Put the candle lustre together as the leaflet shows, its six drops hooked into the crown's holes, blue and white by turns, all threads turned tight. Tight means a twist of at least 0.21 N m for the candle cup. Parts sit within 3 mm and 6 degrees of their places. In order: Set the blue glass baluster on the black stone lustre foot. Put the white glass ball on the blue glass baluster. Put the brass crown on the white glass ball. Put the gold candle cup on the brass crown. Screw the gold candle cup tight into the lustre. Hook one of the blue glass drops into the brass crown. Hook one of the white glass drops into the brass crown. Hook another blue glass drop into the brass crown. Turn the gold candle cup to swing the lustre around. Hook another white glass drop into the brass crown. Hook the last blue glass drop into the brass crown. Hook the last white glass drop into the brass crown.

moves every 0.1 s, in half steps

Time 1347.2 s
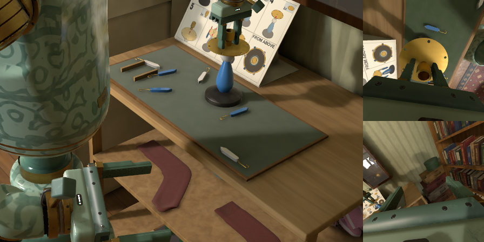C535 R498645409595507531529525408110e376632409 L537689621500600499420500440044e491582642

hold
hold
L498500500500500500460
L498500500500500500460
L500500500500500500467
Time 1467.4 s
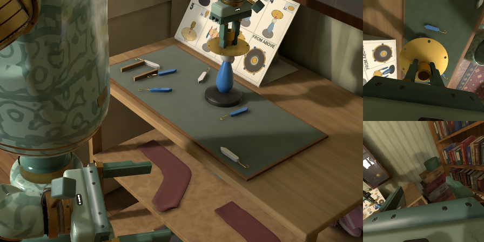C535 R498645409595507531529525408110e376632409 L537689621500600499420500440029e491582642

L500502500500500500515
hold
hold
hold
L500500502498500498460
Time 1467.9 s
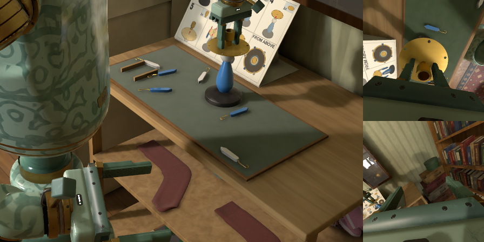C535 R498645409595507531529525408110e376632409 L537689621500600499420500440044e491582642

L500500502498500500460
L500500500500500500465
hold
hold
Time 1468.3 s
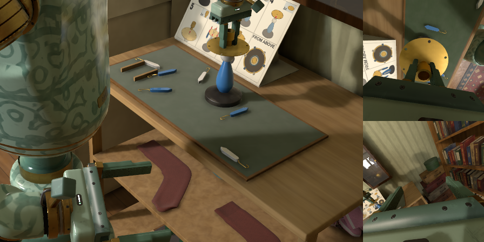C535 R498645409595507531529525408110e376632409 L537689621500600499420500440029e491582643

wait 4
L500502500
hold
hold
L500502500500500500515
hold
hold
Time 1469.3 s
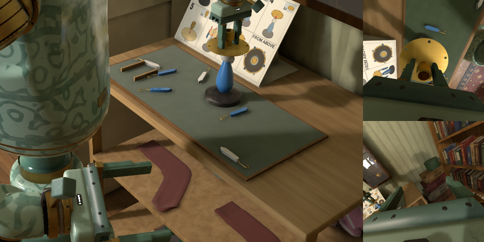C535 R498645409595507531529525408110e376632409 L537689621501600499420500440044e491582643

hold
L498500502500500500460
L498500502500500500460
L498500500500500500468
